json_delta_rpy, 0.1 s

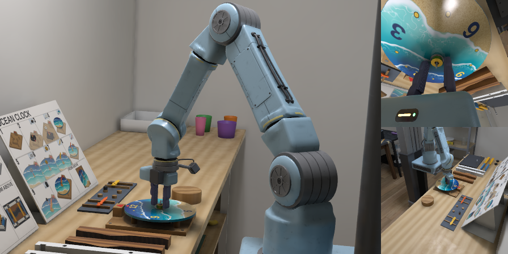R 399 -265 59, -1 1 -100, -84 55 1, 31. Base. Camera 118 1311 534, 14 -98 -17, -99 -15 5

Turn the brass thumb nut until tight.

{"arm": {"position": {"x": 1.2, "y": -1.5, "z": 0.0}, "rotation": {"roll": -0.2, "pitch": -0.2, "yaw": 4.0}, "grip": 0.38}}
